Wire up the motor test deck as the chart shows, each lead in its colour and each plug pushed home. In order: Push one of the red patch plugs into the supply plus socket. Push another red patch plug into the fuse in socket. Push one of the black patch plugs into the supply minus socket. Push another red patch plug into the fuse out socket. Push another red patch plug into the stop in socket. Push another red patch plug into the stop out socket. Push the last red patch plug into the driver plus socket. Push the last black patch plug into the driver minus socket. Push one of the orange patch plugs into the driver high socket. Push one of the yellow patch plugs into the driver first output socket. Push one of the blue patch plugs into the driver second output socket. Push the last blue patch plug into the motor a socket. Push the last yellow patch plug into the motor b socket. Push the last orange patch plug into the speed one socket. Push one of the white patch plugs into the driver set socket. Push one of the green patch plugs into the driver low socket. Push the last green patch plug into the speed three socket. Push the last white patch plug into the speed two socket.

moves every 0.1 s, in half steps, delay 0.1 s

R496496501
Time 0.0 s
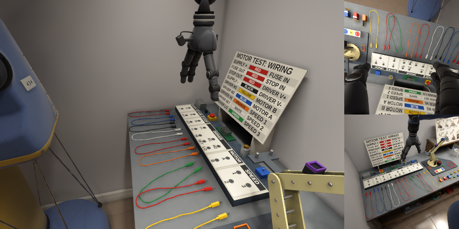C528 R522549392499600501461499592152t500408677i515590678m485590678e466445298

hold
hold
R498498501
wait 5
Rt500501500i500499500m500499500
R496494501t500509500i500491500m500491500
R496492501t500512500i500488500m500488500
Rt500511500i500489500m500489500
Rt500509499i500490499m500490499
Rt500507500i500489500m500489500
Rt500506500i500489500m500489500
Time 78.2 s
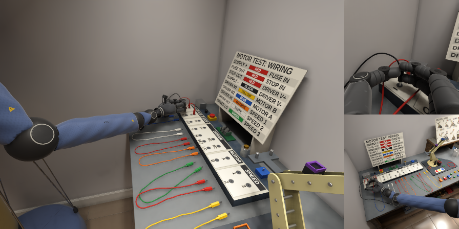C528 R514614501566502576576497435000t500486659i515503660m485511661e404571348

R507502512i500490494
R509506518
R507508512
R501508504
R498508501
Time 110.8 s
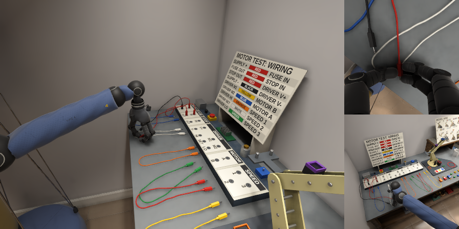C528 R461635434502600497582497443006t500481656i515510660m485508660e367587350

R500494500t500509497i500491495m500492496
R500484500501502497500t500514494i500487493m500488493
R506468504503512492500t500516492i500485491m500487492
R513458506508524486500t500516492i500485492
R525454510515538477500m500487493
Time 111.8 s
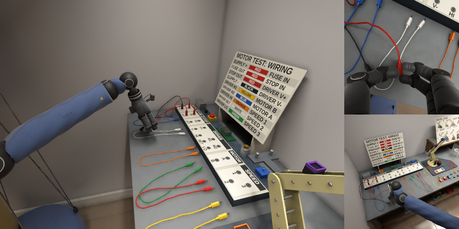C528 R474621439533594505547488413001t500483658i515509661m485505659e377584339

R606460541513528446500t500511494i500487492m500493496
R611464543513518446500t500509495i500489493m500495497
R612470545513506446500t500506497i500491495m500497498e524490529
R610472546513496444500t500504498i500493496m500498499e506498521
R608480540514482441500t500502499i500495497m500499500e500500494
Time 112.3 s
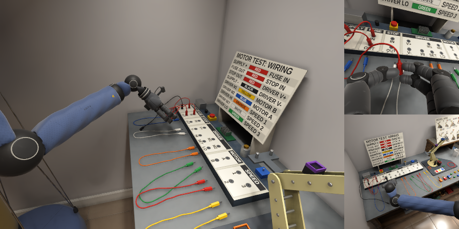C528 R504612449573569504519486403001t500483658i515509661m485506659e400574339

R602490538516470442500t500502499m500499500e504496471
R589500532520460445500e514488447
R571506528523452453500e525480441
R551512521523446459500i500497498e530476439
R536514516523446465500e535472452
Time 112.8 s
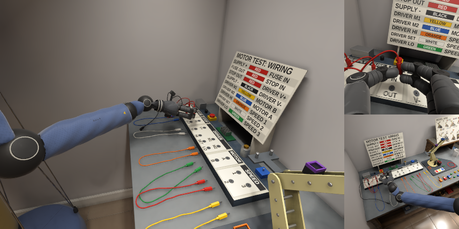C528 R530609460591527532536488407002t500482658i515508660m485506660e404571333

R523522508520456475500e530478473
R511524506513466484500e524484495
R502516506508480493500e514492503
R499504503
R496500501500498500500
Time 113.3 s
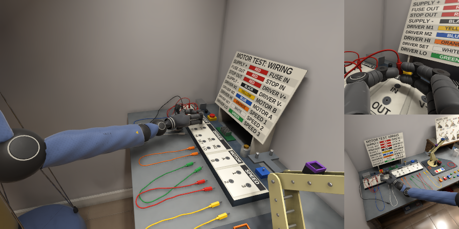C528 R536613463579503561561491421002t500482658i515508660m485506660e410567328

hold
hold
hold
R497498510506500504500t500504498i500498500
R496500519512500508500
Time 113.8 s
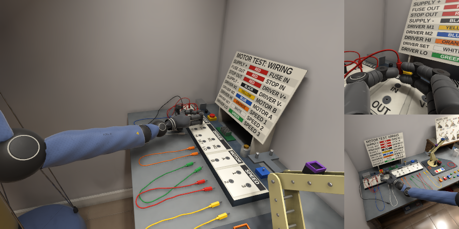C528 R536613463578502562562492422002t500482658i515508660m485506660e410567327

R497502525513500512500
R498502522513500512500
R499504513509500507500t500504497i500496498m500498498
R498506505t500506497i500494498m500496498
R498508501
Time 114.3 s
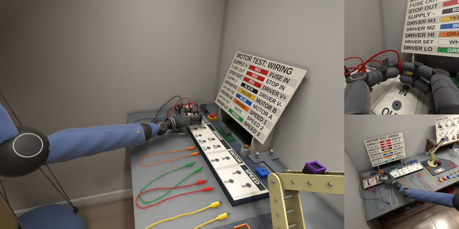C528 R536615468578503563562506422002t500483658i515508661m485506660e408568333

R498508501
Rt500508496i500494497m500495498
R498500501
hold
Rt500509495i500493496m500494497
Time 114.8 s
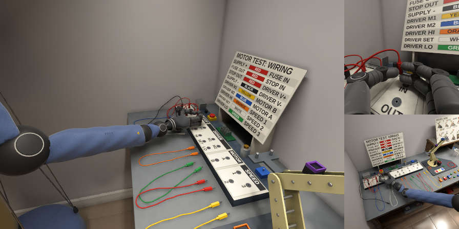C528 R536617468578502563563506422001t500483659i515508661m485506660e408569334

hold
Rt500510494i500492496m500494496
R498500501
R498506501
R496510501t500511493i500491495m500493496
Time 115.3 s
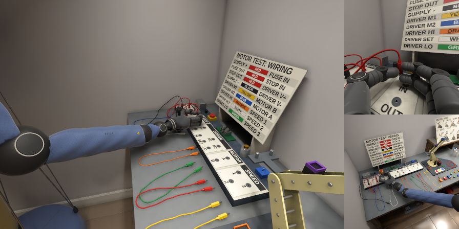C528 R536617468578503563563506422001t500483659i515508661m485505660e408569334

R496510501
R496510501t500512492i500490494
R498510501
R498512501t500513492i500489494m500492495
R498516501
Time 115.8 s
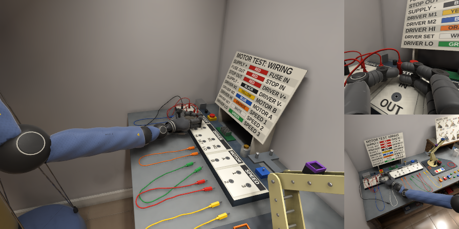C528 R536620468578503563563505422001t500483659i515508661m485505660e407569336

R498518501t500514491e503500514
Rt500514492i500487492m500490494e502500512
R497516499
hold
Rt500515491i500486492m500490493
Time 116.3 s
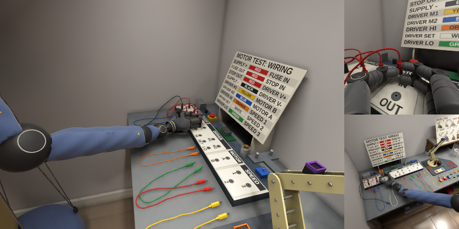C528 R536620468578504562562503422001t500483659i515508661m485504660e409569336

R496510500
R496500500
R490492495503500501500t500516490i500485491m500489492
R477482492496500501500
R468476489479500502500
R467476487456502502500e525474437
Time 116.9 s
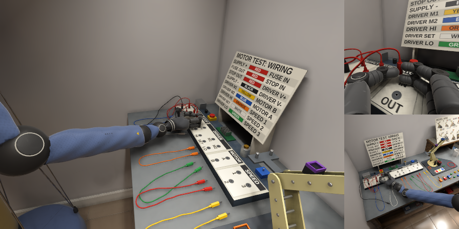C528 R534620467578507562562502422000t500483659i515508661m485504660e408569332

R467480487440502506500e538464443
R466484483435504508500e539464457
R460488481433506509500e536468476
R457488478433508509500e536472493
R451488474433512511500e534474510
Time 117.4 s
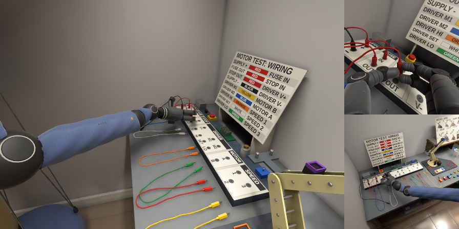C528 R527616463579534551560470426000t500483659i515508661m485504660e415562319

R447490469432514513500e538474526
R439494464434518517500e545472538
R432498458435522521500e553466548
R421502451439526526500e544472554
R412504444445530530500
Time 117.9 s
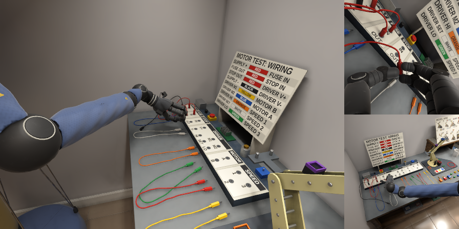C528 R511616452577564509559436450000t500483659i515508661m485504660e426554324

R403512437458532540500
R403518437476532548500
R412522444492528552500e393590524
R433522459508520548500e382590526
R454520470517514543500e378582534
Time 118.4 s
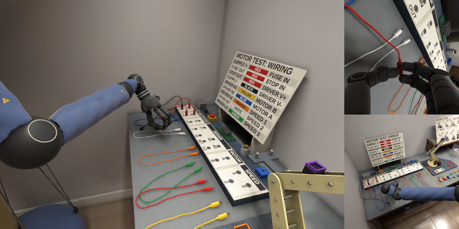C528 R488620435547584473570445454000t500483659i515508661m485504660e417563331

R463520476520508540500e373576549
R472518483525504537500e374566568
R478518487528502534500e383554586
R483520489526500529500e403538587
R488522492521500520500e429522577
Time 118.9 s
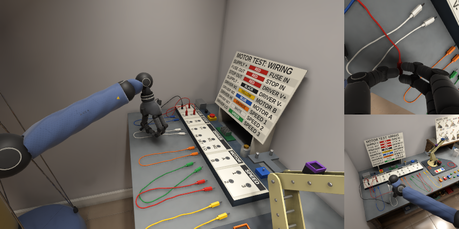C528 R479625429515598488580481443000t500483659i515508661m485504660e383582345

R492524497511500511500
R496526500
R498526501
R498526501
R496524501
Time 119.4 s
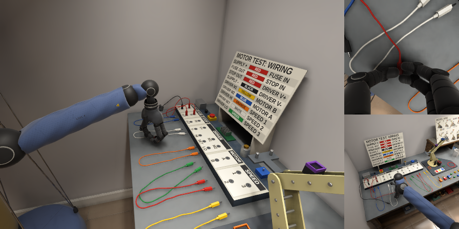C528 R477632428501600500581499442000t500483659i515508661m485504660e372585355

R497522503
R496522501500500500500
Rt500514492i500487493m500490495
Rt500506497i500494497m500496498
Rt500500501i500500501m500500501
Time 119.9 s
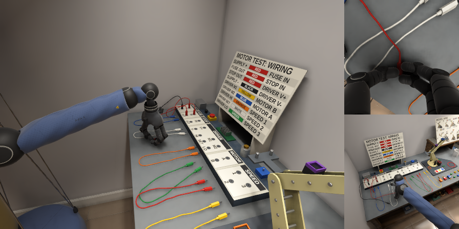C528 R477635428502600501581499442000t500483658i515508660m485504658e371585357

Rt500498501i500502501m500502501
Rt500497501i500503501m500504501
Rt500496501i500504501m500505501
Rt500492501i500513501m500514501
Rt500491503i500515502m500517502
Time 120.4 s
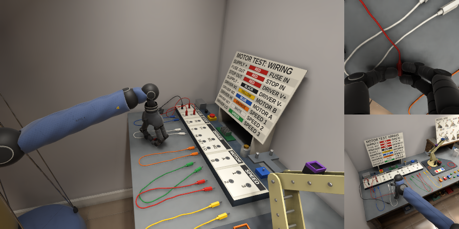C528 R477636428502600501581499442005t500480656i515510658m485507658e371585357

Rt500490505i500516503m500518503
Ri500513504m500515504
Rt500492506m500511504
R492500497t500500503i500505502m500505502
R491484493t500506501i500498501m500498501
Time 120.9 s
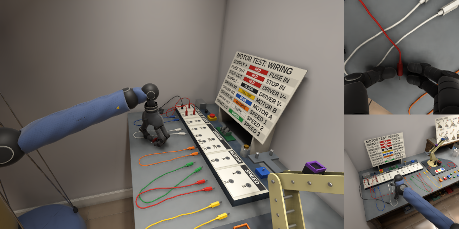C528 R477635428502600501581499442024t500476656i515523659m485523658e371585357

R489472489t500513496i500491497m500491497
R489460489t500517492i500486494m500486495
R489456489i500488495m500488495
R490458491t500492504i500503503m500502503
R495472493
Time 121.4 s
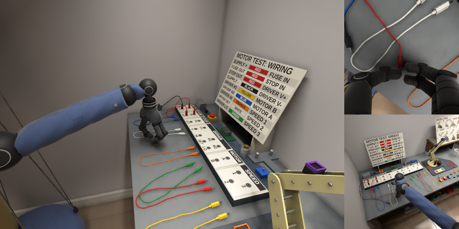C528 R476628425502600500581499442000t500491652i515513655m485514656e372585352

R497486499
Ri500503501
hold
hold
R500490506498498501500
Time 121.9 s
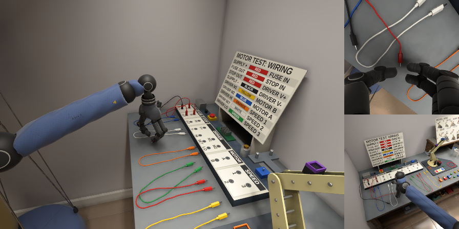C528 R475625425501600500581499442019t500478658i515520660m485520660e373585351

R503482514497496499500
R506482521497494499500
R507488523496494500500
R505492518
hold
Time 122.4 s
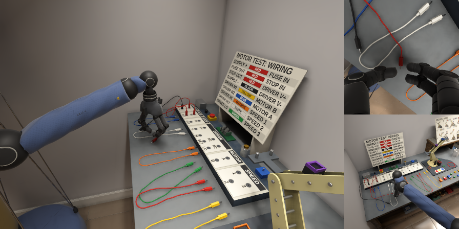C528 R477622429502600497584497445019t500478658i515520660m485520660e377584352

hold
hold
R504510509
R509526518
R510536520
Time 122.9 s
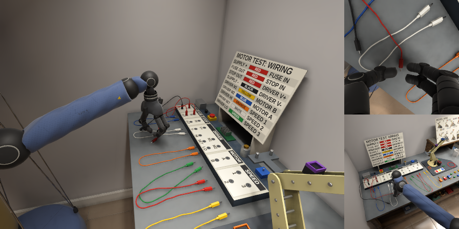C528 R478624430502600498584497445019t500478658i515520660m485520660e378583353

R508538516
R502534510
R500526504
R497520499
R497518499
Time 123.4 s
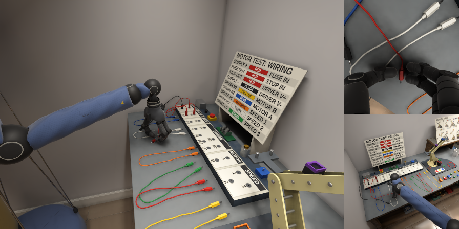C528 R479633433501600497584498445019t500478658i515520660m485520660e377583358

R498510501
hold
Rt500505501i500496500m500496500
R498500501t500506501i500495500m500495500
Rm500495500
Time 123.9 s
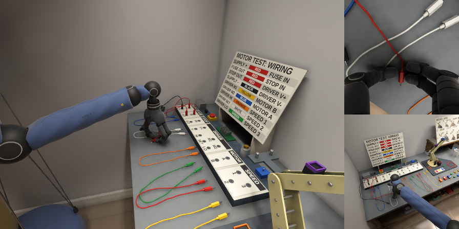C528 R479635433502600498584497445015t500481658i515519660m485518660e376583359

Rt500503501i500495500m500495500
Rt500502501i500495500m500495500
Rt500497501m500500499
Rt500497500i500495500m500501499
Ri500495500
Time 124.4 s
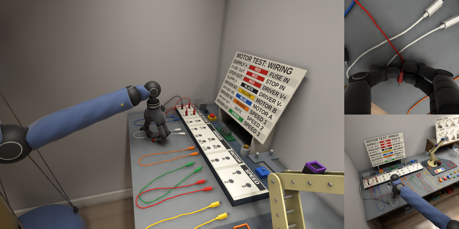C528 R479635433502600498584497445006t500484658i515513660m485514661e376583359

Ri500495500m500501500
Ri500495500
Ri500495500
Ri500495500
Rt500501500i500500499
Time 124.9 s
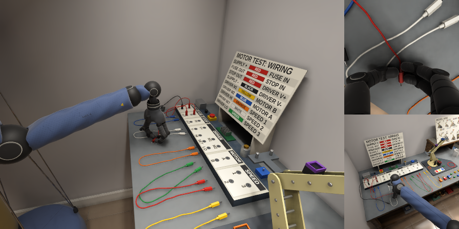C528 R479635433502600498584497445006t500482658i515506660m485515660e376583358

Rt500504499i500499499m500498499
Rm500497499
Ri500498499
hold
hold
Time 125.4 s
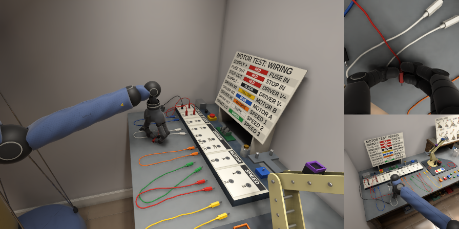C528 R479635433502600498584497445005t500483658i515507660m485515660e376583358

R498492501
R498482501499500496500
R504466505496502489500
R512454508489504478500t500503499i500497499m500498499
R525448516486506463500
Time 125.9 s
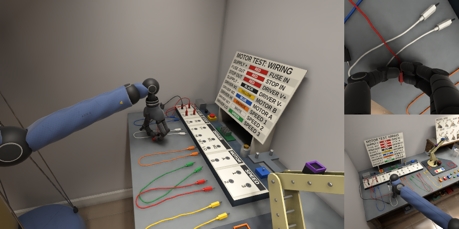C528 R480631433507600495583491444003t500484658i515506660m485514659e378583355

R538452520483506451500m500497499
R554452529491504443500t500504499i500496498m500496499
R568452536500500444500
R579452544511496444500t500505498i500495497m500495498
R588454550520492447500t500506497i500494497
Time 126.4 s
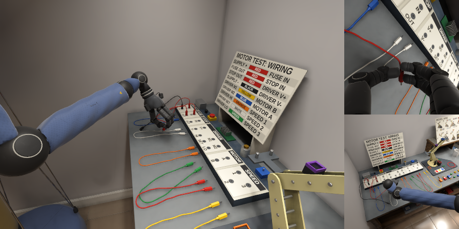C528 R495618440550585487567452444002t500485658i515506660m485513660e407570334

R589460553533488451500m500494497e519484478
R587466552540486454500t500507497i500493497e483510483
R581476548548486458500i500493496m500494497e456530485
R572484543554488462500t500508496i500492496m500493497e446536489
R564490538557488465500e453530488
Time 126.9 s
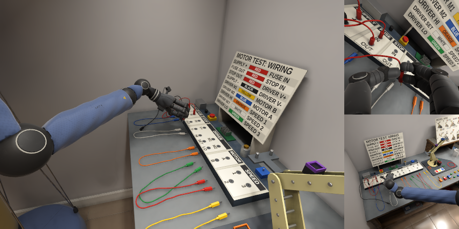C528 R519610454579559515551448431001t500486658i515506661m485513660e413565329

R553496533557488470500t500509495i500491495m500492496e463522493
R544502526560490473500e468520500
R536506522561492474500t500510495m500492496e470520512
R528510517560494477500t500511494i500490494m500491495e472520528
R521512515559494480500
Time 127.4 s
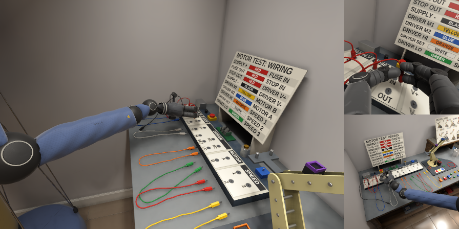C528 R532610462587525542547477415000t500486658i515505661m485512660e404571329

R513516510546496485500
R505520507532498490500t500512493i500489494m500490495
R503512503517500494500i500489493m500489494
Rm500490495
hold
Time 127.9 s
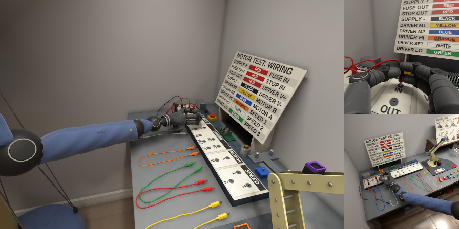C528 R535613464588503548548499412000t500486659i515505661m485512660e399575339

hold
R507502506503500503500
R515506511506500504500
R513506510505500502500
R503510503
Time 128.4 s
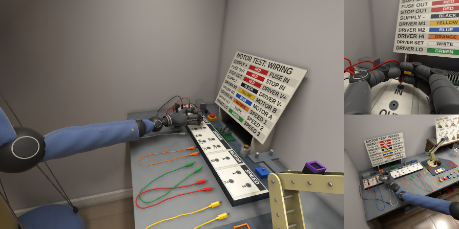C528 R537614465588503548548502412000t500486659i515505661m485512660e399574341

R497510499
R497510499
hold
Rt500513492i500488493m500489494
R496500501t500515491i500487492m500487493
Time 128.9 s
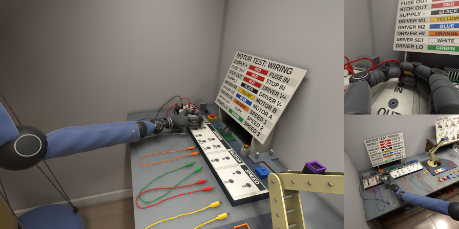C528 R538617465588503548548503412000t500486659i515505661m485512661e399574343

Rt500516490i500486491m500486492
Rt500517489i500485490
R496504501m500485491
R496510501
R496514501
R496516501
